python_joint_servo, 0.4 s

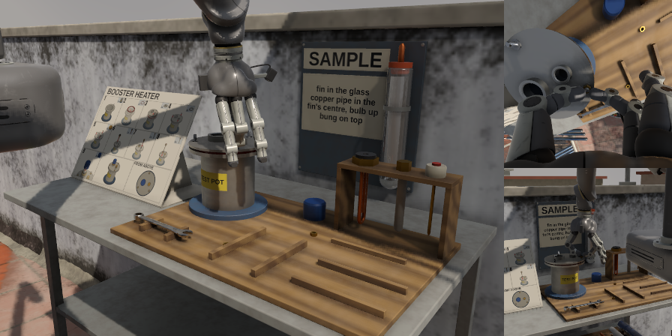R joints -47 46 -40 105 34 45 86, 605 155 185, 11 3 -99, -44 -89 -7, 5, tips 0 -16 159, 30 97 175, 0 12 160, -30 97 175. Torso joints 906. Base. Camera -30 -565 385, 67 70 -26, 72 -69 0
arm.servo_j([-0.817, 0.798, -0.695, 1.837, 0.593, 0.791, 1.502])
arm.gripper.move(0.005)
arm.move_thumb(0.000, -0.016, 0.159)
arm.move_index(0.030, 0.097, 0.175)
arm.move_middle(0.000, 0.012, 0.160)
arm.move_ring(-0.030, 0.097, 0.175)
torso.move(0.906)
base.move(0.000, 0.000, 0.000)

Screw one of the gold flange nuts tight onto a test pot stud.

arm.servo_j([-0.958, 0.915, -0.901, 1.828, 0.763, 0.945, 2.213])
arm.gripper.move(0.000)
arm.move_thumb(0.000, 0.007, 0.142)
arm.move_index(0.030, 0.096, 0.176)
arm.move_middle(0.000, -0.022, 0.134)
arm.move_ring(-0.030, 0.096, 0.176)
